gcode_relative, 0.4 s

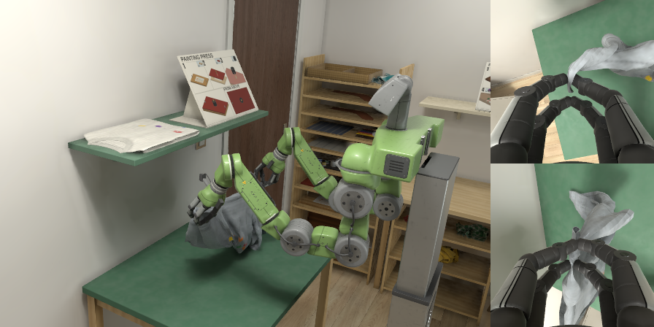R 578 -157 1127, 50 0 -87, -87 -1 -50, 0, tips 18 1 140, 18 12 142, -18 8 148, -18 -8 148. L 588 281 1127, 50 0 -87, -30 -94 -17, 1, tips 18 4 147, 18 -13 148, -18 -6 147, -18 3 147. Base. Camera -265 1511 1854, 46 -83 -33, -87 -50 5

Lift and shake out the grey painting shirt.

T1 G91 G1 X0.3 Y0.2 Z45.0
T2 G91 G1 X-0.9 Y-0.4 Z45.2 A0.0 B0.0 C0.0 S0.0
